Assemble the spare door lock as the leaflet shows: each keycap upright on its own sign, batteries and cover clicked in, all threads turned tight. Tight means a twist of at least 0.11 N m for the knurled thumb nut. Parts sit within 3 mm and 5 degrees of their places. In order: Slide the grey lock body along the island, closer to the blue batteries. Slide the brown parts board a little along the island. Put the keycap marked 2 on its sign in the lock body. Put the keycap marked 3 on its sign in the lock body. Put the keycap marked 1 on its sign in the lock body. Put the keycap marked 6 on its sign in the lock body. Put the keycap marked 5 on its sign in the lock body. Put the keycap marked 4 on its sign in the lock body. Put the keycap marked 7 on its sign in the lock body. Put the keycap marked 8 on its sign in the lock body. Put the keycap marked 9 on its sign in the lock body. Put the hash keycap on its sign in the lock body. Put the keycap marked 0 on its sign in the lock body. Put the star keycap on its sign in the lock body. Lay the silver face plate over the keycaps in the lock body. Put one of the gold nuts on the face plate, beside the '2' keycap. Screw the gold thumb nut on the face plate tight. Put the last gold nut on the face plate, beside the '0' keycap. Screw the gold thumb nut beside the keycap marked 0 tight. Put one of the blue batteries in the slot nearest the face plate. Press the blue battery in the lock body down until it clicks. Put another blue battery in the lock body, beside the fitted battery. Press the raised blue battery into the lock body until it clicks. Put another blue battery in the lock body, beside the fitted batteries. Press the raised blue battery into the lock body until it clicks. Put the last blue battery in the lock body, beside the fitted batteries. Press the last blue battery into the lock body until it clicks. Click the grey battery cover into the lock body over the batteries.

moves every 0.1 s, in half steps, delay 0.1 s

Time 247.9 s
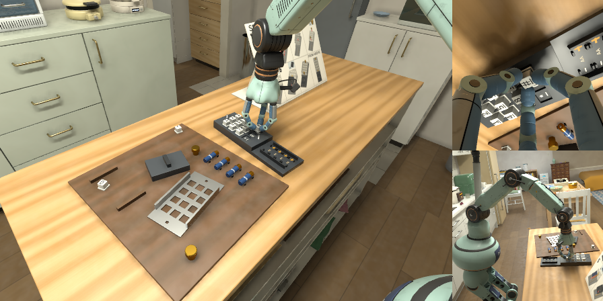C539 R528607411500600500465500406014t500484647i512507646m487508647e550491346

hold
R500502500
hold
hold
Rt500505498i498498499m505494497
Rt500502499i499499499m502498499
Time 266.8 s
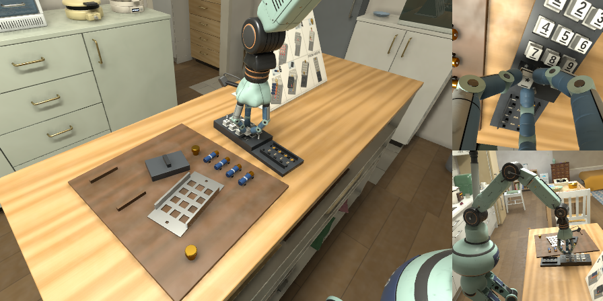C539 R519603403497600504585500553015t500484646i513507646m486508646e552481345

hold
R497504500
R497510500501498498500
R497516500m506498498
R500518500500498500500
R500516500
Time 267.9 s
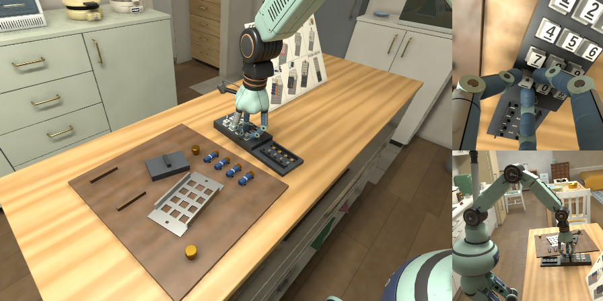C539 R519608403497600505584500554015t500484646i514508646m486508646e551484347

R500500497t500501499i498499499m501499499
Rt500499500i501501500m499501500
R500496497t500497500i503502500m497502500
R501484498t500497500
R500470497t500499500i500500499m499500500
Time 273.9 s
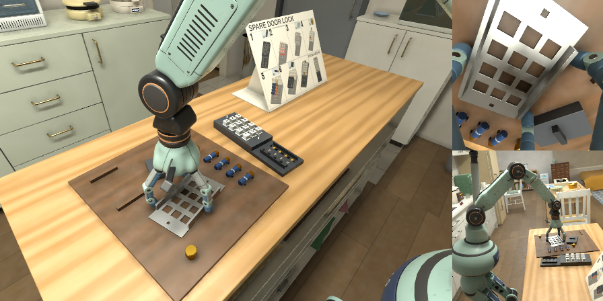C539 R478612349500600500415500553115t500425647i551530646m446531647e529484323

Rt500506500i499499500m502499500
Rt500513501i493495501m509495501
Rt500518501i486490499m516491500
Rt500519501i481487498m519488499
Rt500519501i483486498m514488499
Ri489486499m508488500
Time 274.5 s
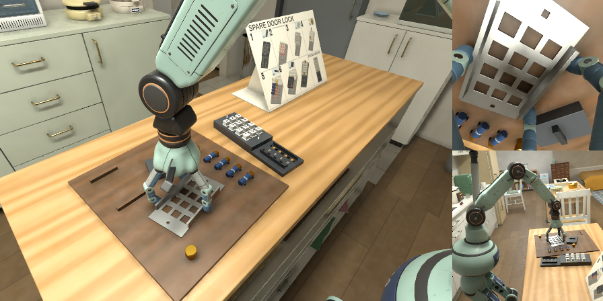C539 R478612349500600500415500553101t500429646i542530646m456530647e529484323

R500500500i493485499m506488500
Rm505487500
hold
Rt500519502i494484499
hold
Ri495484499m504487499
hold
Ri496484499m502486499
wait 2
R500488500i497483499m501487500
R500472500
R503450503
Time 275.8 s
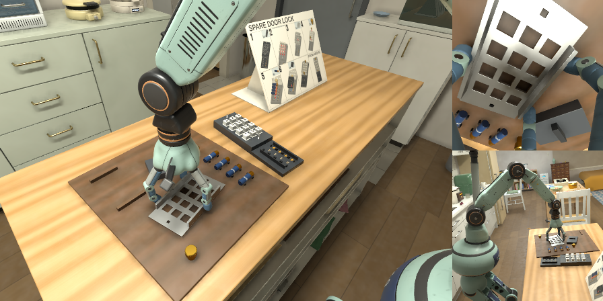C539 R478610349500600500415500553101t500428645i542528647m456529647e529483323

R506436508500496500500i497484499m500486499
R517446530500482500500
R529466556498468499500
R542484581498456499500
R553496599500446500500
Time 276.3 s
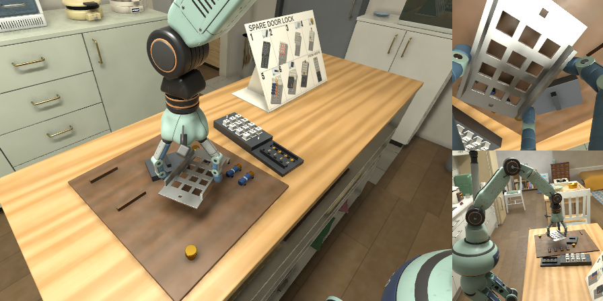C539 R483598358500600500407500537101t500427645i541528647m455528647e536476323

R557500604500442500500
R558500605501440498500
R558498605501440498500
R557500604501442498500
R558500605501440498500
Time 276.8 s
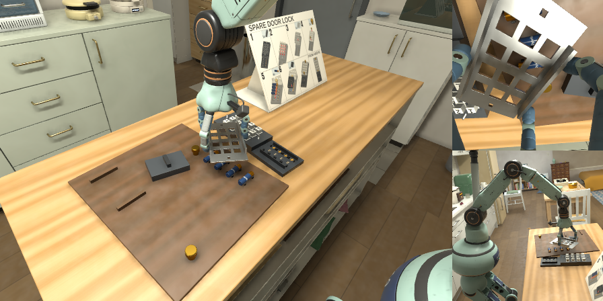C539 R498598387500600499402500482101t500427645i541528647m455528647e543479336

R556500601501442498500
R550510591502448501500
R539520569502460501500
R525522545501474498500
R511518522501488498500t500522503
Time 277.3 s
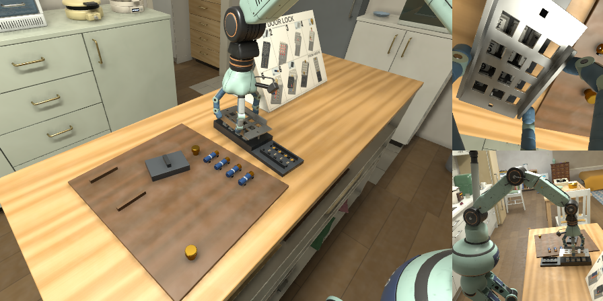C539 R511601411499600499421499439101t500427645i541528647m455528647e548488349

R502510507
R500504500
hold
hold
hold
R498500496503500500500
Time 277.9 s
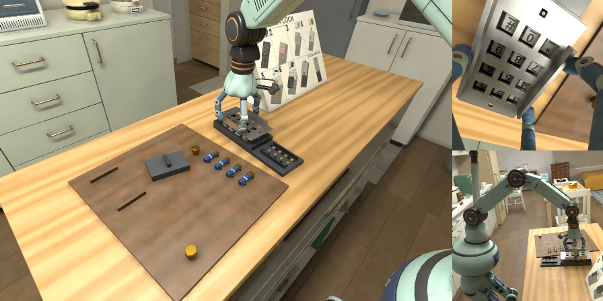C539 R512603412500600499423500437101t500427645i541527647m455527647e548491351

R497502495503498500500
R497506497
R500510500
R500510500
R500510500
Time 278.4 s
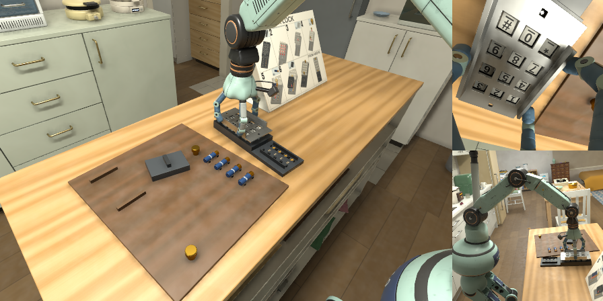C539 R512604412500600501423500436101t500427645i541527647m455527647e548491351

R500510500
R500510500
R500508500
R500506500
hold
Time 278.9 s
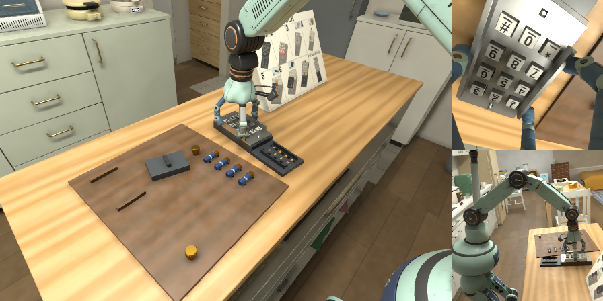C539 R512607412500600501423500436101t500427645i541527647m455527647e547492351

hold
Rt500513503i497494500m501495500
Rt500501500i500499500m500499500
Rt500498500i502501500m498501500
Rt500496499i504501500m496502500
Rt500494500i514506500m488505500
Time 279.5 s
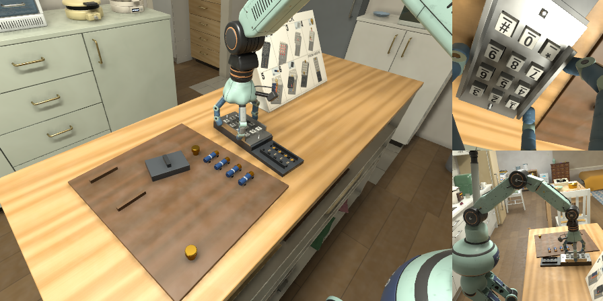C539 R512608412500600500423500436104t500424645i542529647m454529647e547492352

Rt500488499i529513499m475512499
Rt500497502i525511499m481510499
Rt500501501i514506499m489506499
Rt500505502i502500500
Rt500504501i499499500
R502500501
Rt500502500
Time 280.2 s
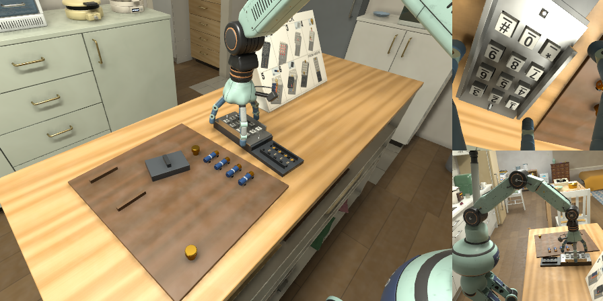C539 R512608412500600501423500436142t500419647i568540647m432540647e547492352

R502500501
R502500501
hold
R502500501
R502498501
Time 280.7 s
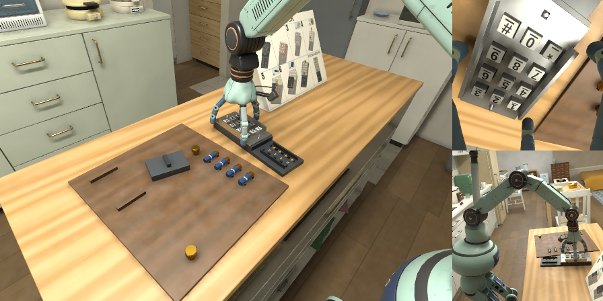C539 R512608412500600501423500436141t500421647i568539647m432540647e547492352

R502496501
R500486500
R500466500
R498456499t500511500i491494500m509494500
R492460494t500512500i490494500m510494500
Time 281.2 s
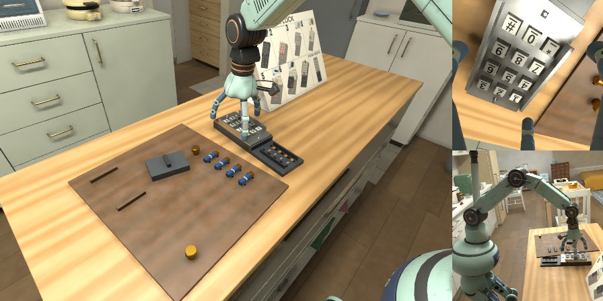C539 R512602412500600501423500436141t500421647i567539647m432540647e548490351

R483472486500498500500t500510500i490494500m510494500
R475488480t500506500i490494500m509495500
R469498474498498499500t500505500i490494500m510494500
R465500473498496499500t500505500i490494500m510494500
R463500472500496500500t500506500i490494500m510494500
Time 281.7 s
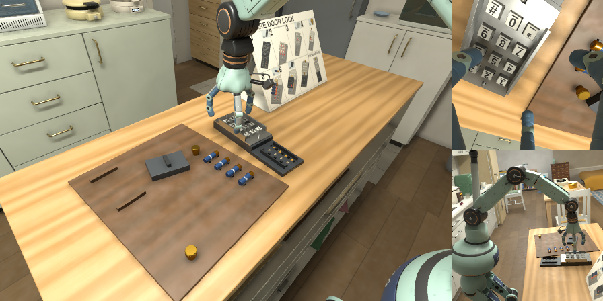C539 R506598407500600500424501435105t500437647i551529647m449530647e547487347

R463500472500496500500t500507500i490494500m510494500
R463500472t500508500i490494500m510494500
R463500472499496502500t500509500i490494500m510494500
R465500473t500509500i490494500m511494500
R463500472500496500500t500509500i489494500m511494500
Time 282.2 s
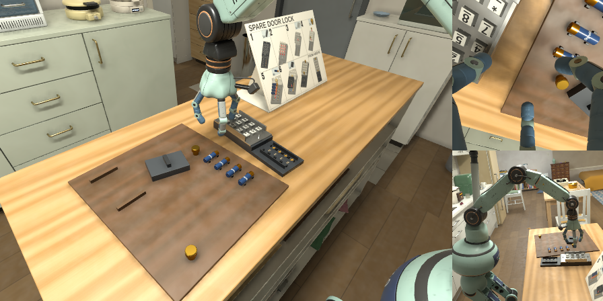C539 R496598399500600500427500432075t500448647i536521647m463521647e542487343

R465500471t500511500i489494500m511494500
R465500471500496500500t500512500i489494500m511494500
R465502473t500512500i495497500m505497500
R465506473499498502500t500513500i496497500m505497500
R471514479499498502500t500513500
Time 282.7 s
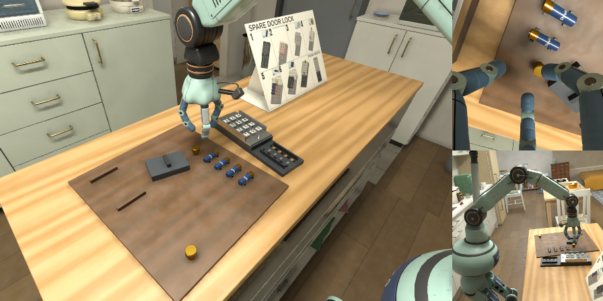C539 R486598391500600500429501430043t500465647i523513647m476514647e538488340

R480532486500498500500t500504498i492495497m508495497
R489540491500498500500t500504500i499500500m501499500
R495532496t500502500
R500522500
Rm499501500
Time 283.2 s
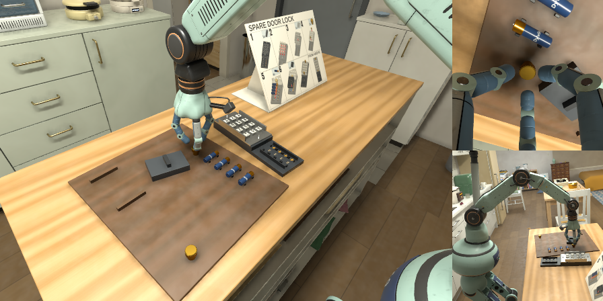C539 R482606389500600500430500429031t500475647i520512647m480511647e534492340

hold
hold
R500506500
R501514498
R500524497
R500528497
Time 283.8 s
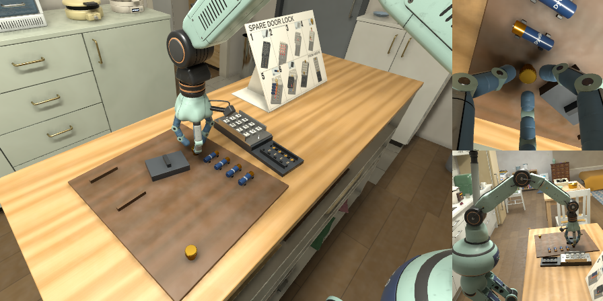C539 R483608388500600500430500429032t500476647i521512647m479512646e533494340

R501522498
R501516498
hold
hold
Rt500505500i495497500m504498500
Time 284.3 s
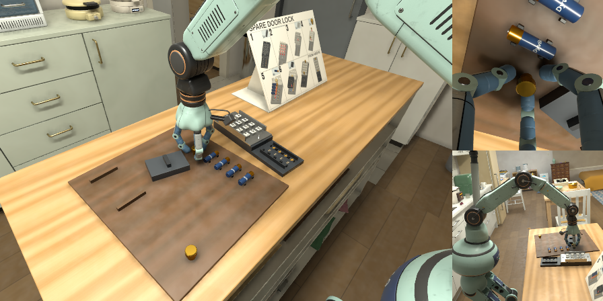C539 R483613388500600500430500429032t500476647i521512647m479512646e532496341

hold
Rt500505500m504498500
Rt500505500i495497500m504497500
Rt500505500i495497500m504497500
Rt500505500i495497500m504497500
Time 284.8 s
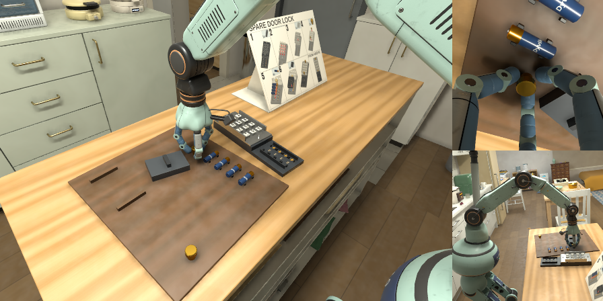C539 R483613388500600500430500429021t500481647i516509647m484510647e532496341

Rt500501499i499499499m501499499
R500502500t500505497i494496496m506496496
Rt500509495i489494493m511493493
Rt500512494i486492492m514492492
Rm512493494
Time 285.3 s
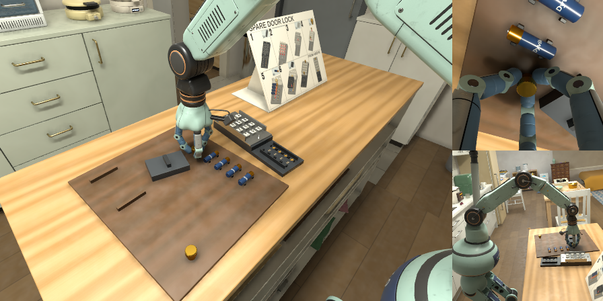C539 R483613388500600500430500429013t500485646i512507645m487508645e532496341

Rt500509496i490494494
hold
hold
R500486500
R502470501
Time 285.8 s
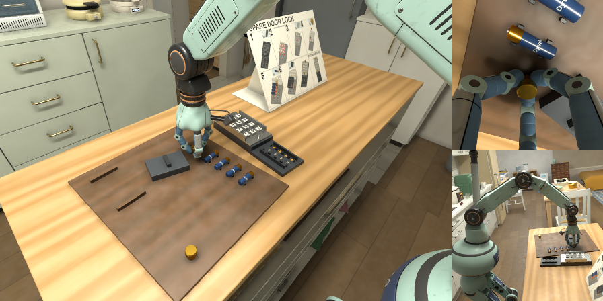C539 R483613388500600500430500429011t500486645i511506645m488507645e532496341

R505448507500502500500
R510434519500508500500
R524442546500518500500
R539462572500528500500
R550482593500538500500
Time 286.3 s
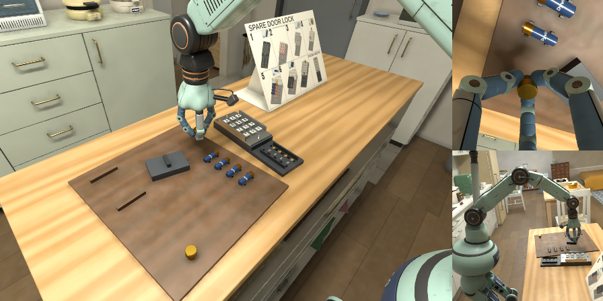C539 R485600393500600500425500434011t500486645i511506645m488507645e537490341

R557494604500542500500
R557500604500542500500
R553506599501540498500
R545518584501532498500
R530530558500522500500
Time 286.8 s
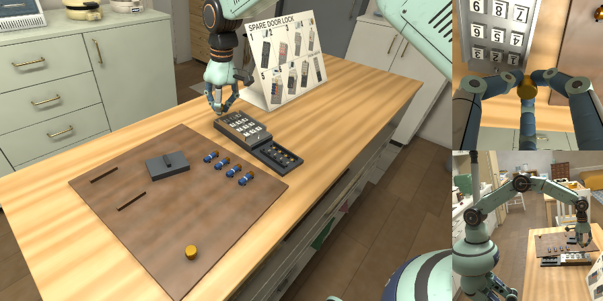C539 R500598420500600500406500467011t500486645i511506645m488507645e543500354

R516530531502514501500
R507524511
R502512501
hold
Ri491493495m510493494
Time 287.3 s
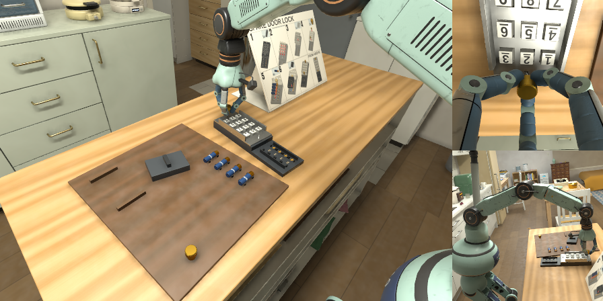C539 R504604429500600500403500478011t500486645i511506645m488507645e545508359

hold
hold
R500502503
R499504504501502498500
R500508503
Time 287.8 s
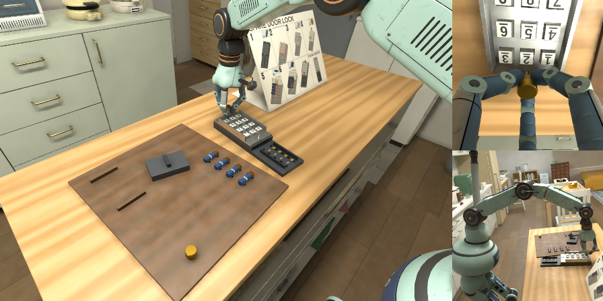C539 R504605429500600500403500477011t500486645i511506645m488507645e545508359

R500510500
R500510500
R500510500
R500508500
R500504500
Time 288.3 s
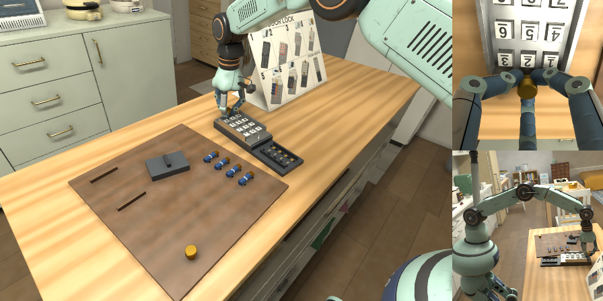C539 R504607429501600501402501478011t500486645i511506645m488507645e544510360

R500502500
hold
hold
hold
Rt500505498i495497498m505496498
Rt500499500i499500500m501500500
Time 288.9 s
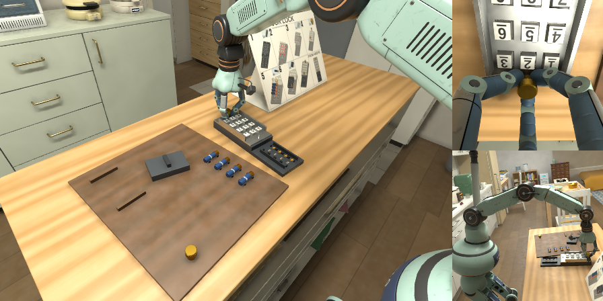C539 R504608429501600501402501478011t500486645i511506645m488507645e544510360

Rt500498500i502501500m498501500
Rt500496500i504502500m497502500
Rt500496500i504502500m496502500
Rm497502500
Rt500498500i503502500
